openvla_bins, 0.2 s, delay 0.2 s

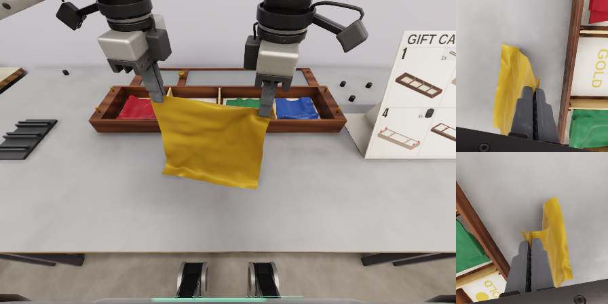R 69 -81 334, 0 62 79, -20 77 -61, 2. L -141 -116 362, 0 61 79, 21 -77 60, 2. Base. Head 0 52. Camera 408, 0 -62 -79

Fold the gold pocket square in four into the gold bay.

129 108 118 129 121 118 9 128 116 112 127 120 118 4 128 128 128 128 128
